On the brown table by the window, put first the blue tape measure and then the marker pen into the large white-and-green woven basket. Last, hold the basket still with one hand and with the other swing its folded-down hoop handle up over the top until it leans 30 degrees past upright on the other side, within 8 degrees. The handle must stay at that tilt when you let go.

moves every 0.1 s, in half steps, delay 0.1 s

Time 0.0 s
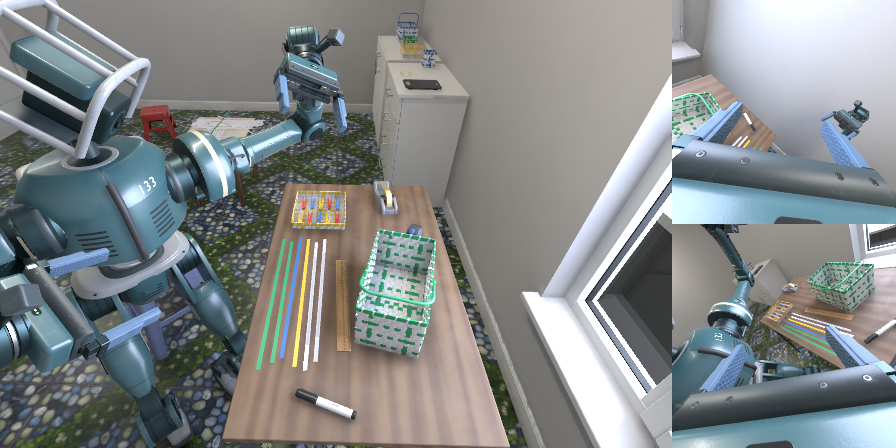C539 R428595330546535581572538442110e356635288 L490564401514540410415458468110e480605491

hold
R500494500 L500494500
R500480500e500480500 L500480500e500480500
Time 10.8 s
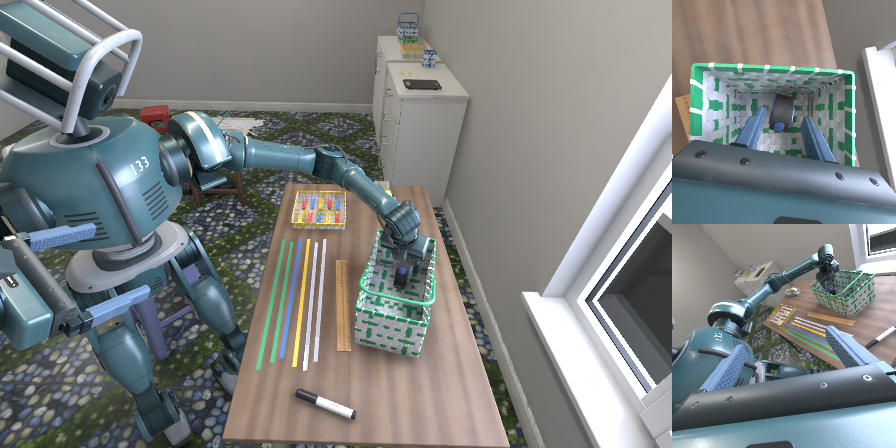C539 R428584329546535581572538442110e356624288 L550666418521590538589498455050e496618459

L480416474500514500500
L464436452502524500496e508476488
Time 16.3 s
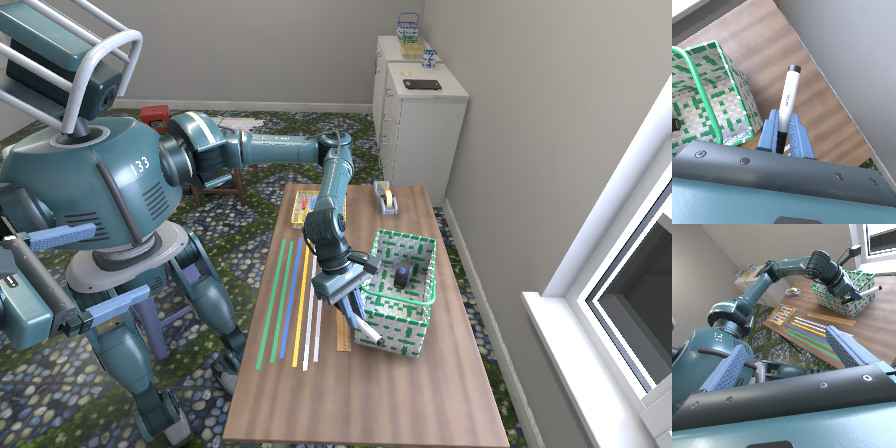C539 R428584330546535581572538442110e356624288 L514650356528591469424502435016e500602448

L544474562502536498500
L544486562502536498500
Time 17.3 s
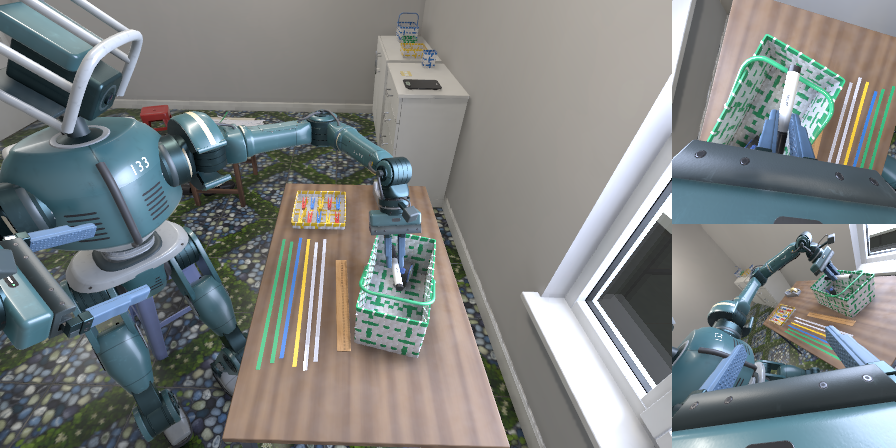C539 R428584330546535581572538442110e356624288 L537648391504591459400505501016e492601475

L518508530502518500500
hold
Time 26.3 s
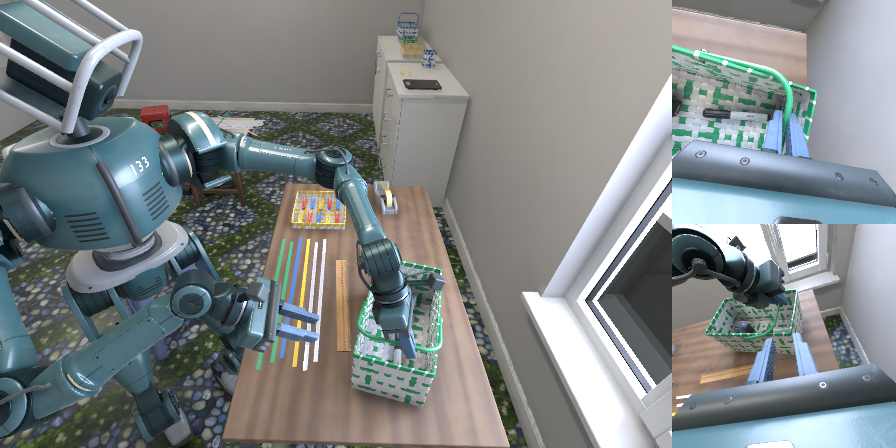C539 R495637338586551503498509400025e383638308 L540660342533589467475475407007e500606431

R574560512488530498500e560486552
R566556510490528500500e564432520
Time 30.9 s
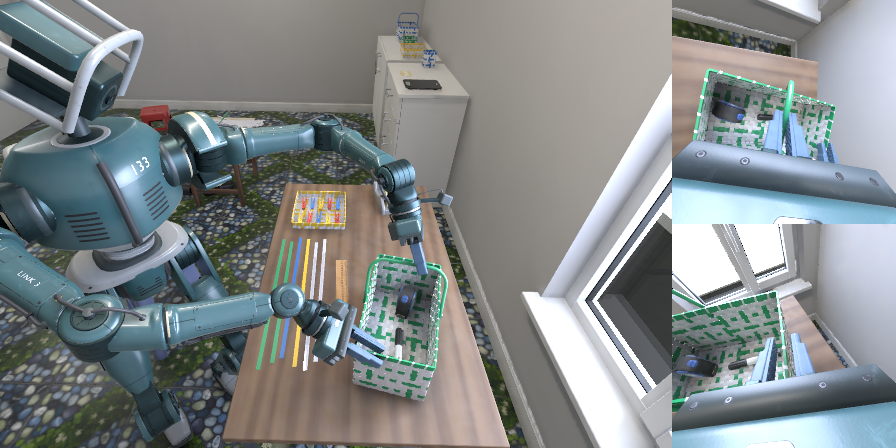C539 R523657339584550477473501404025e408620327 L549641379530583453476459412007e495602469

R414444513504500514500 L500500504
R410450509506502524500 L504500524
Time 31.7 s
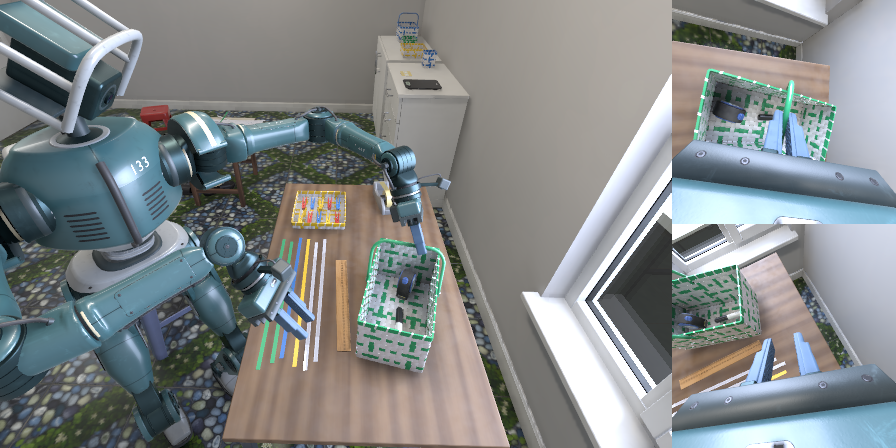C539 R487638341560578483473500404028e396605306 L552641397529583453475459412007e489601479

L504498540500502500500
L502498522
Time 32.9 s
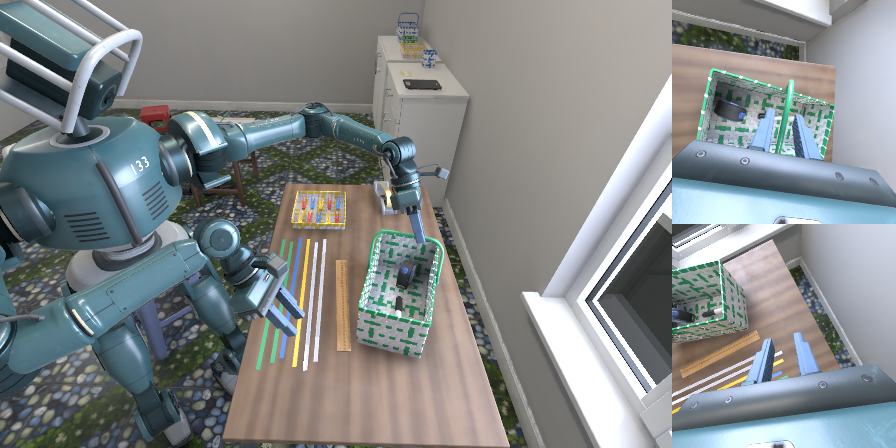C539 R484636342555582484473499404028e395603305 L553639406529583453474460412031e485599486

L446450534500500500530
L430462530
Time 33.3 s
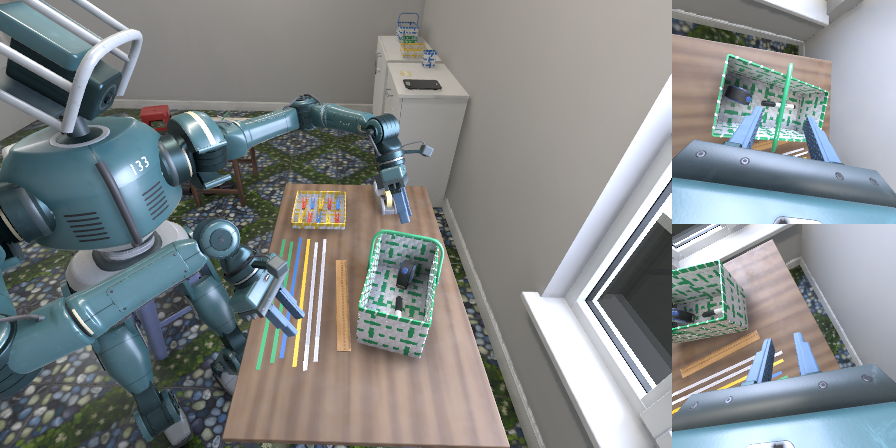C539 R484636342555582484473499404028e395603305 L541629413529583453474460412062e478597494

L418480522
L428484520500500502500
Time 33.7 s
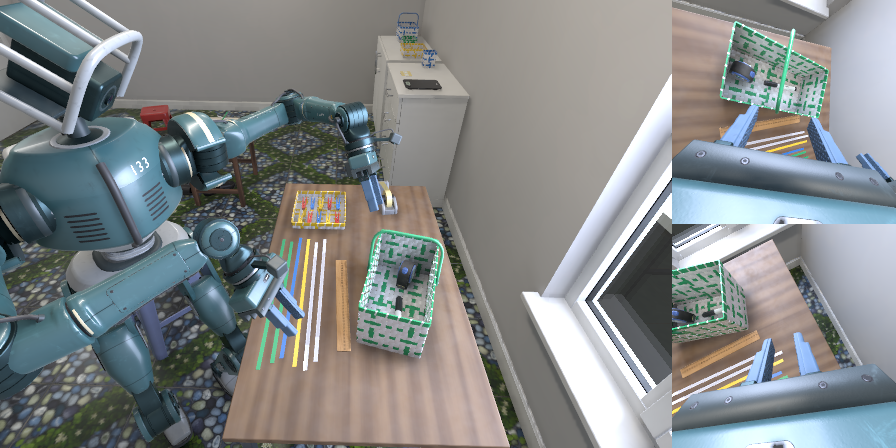C539 R484636342555582484473499404028e395603305 L524625418529583453474460412070e467597503

L488498502
hold
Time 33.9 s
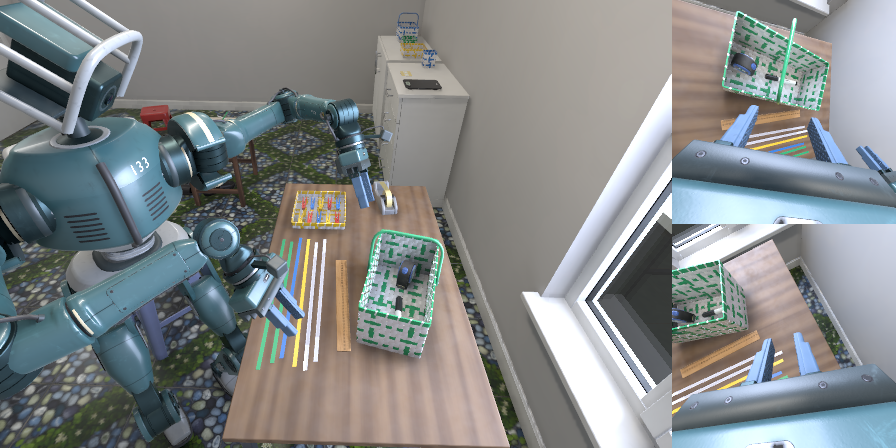C539 R484636342555582484473499404028e395603305 L520624419529584453475460412070e464597505

hold
hold
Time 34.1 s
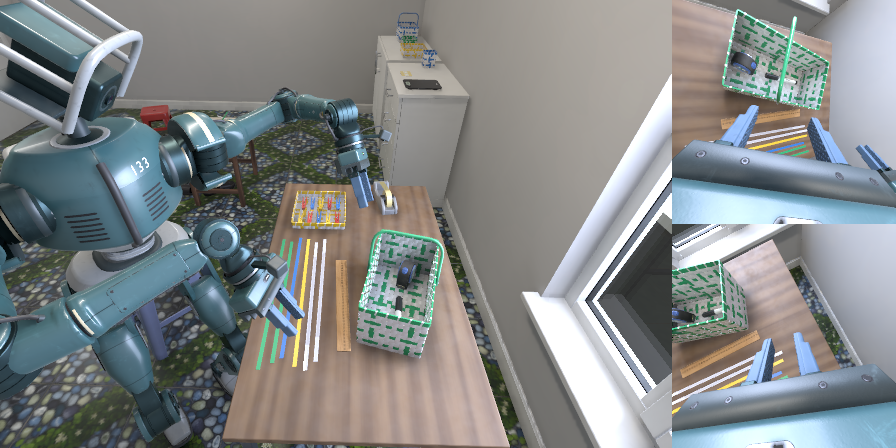C539 R484636342555582484473499404028e395603305 L520624419529584453475460412070e464597505

hold
hold
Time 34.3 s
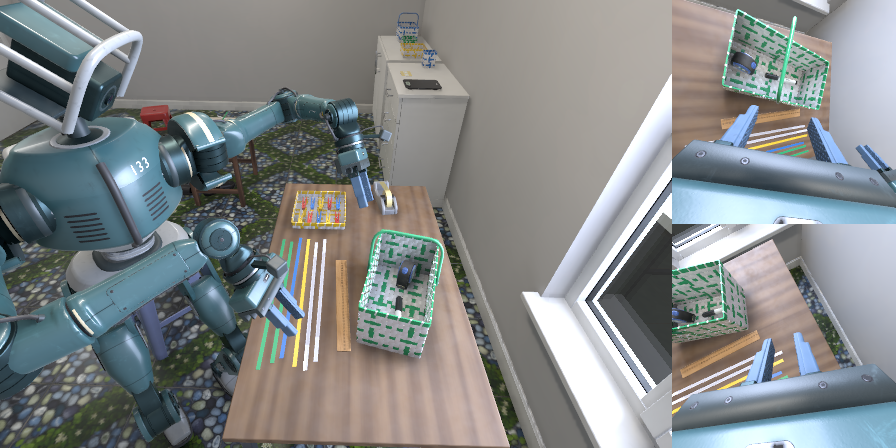C539 R484636342555582484473499404028e395603305 L520624419529584453475460412070e464597505

hold
hold
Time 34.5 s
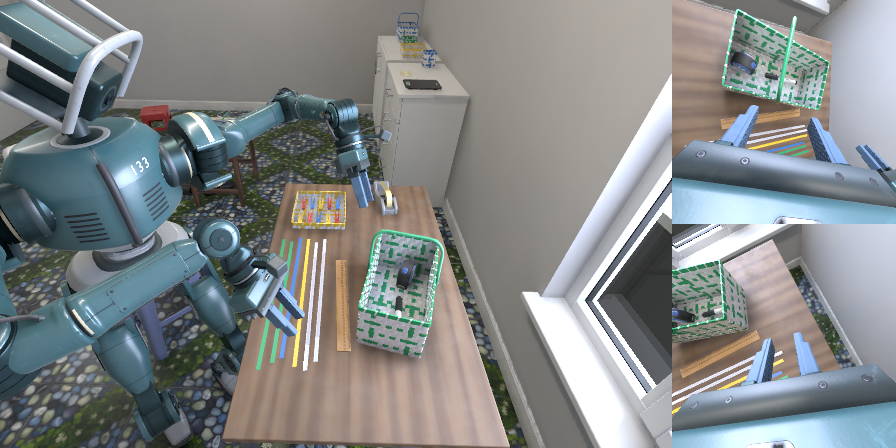C539 R484636342555582484473499404028e395603305 L520624419529584453475460412070e464597505

hold
hold
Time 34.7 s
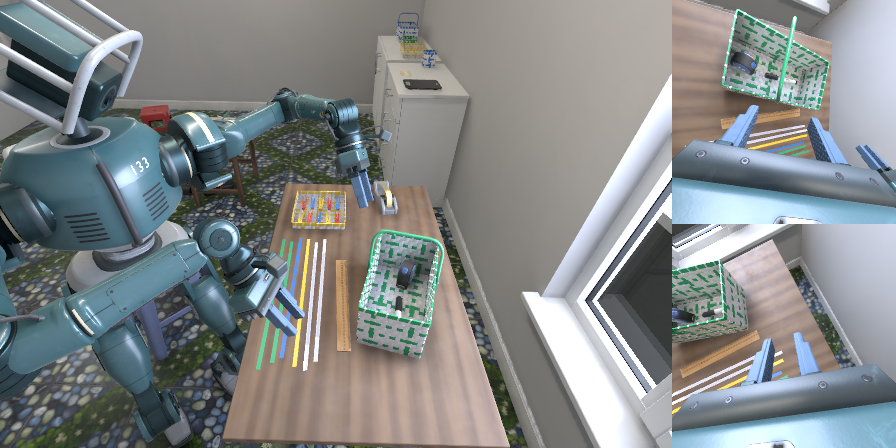C539 R484636342555582484473499404028e395603305 L520624419529584453475460412070e464597505

done
